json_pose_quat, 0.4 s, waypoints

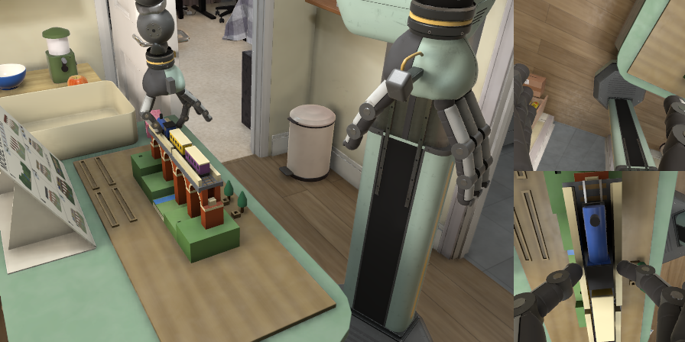R 381 -391 202, -5 1 -100, -94 34 5, 34, tips 0 -26 145, 23 89 139, 0 25 146, -23 91 138. L 562 253 444, 0 0 -100, 0 -100 0, 126, tips 0 76 145, 23 -74 147, 0 -74 147, -23 -74 147. Base. Camera 1055 432 729, -66 -54 -53, -65 76 2
{"right": {"position": [0.381, -0.391, 0.202], "rotation": [0.020, 0.576, -0.817, -0.018], "gripper": 0.034, "thumb": [0.000, -0.026, 0.145], "index": [0.023, 0.089, 0.139], "middle": [0.000, 0.025, 0.146], "ring": [-0.023, 0.091, 0.138]}, "left": {"position": [0.562, 0.253, 0.444], "rotation": [0.001, -1.000, 0.000, 0.001], "gripper": 0.126, "thumb": [0.000, 0.076, 0.145], "index": [0.023, -0.074, 0.147], "middle": [0.000, -0.074, 0.147], "ring": [-0.023, -0.074, 0.147]}, "base": [0.000, 0.000, 0.000]}

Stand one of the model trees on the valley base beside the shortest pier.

{"right": {"position": [0.381, -0.392, 0.223], "gripper": 0.035, "thumb": [0.000, -0.027, 0.145], "index": [0.023, 0.102, 0.130], "ring": [-0.023, 0.102, 0.130]}, "left": {"position": [0.563, 0.253, 0.444], "rotation": [0.000, -1.000, 0.000, 0.001]}}
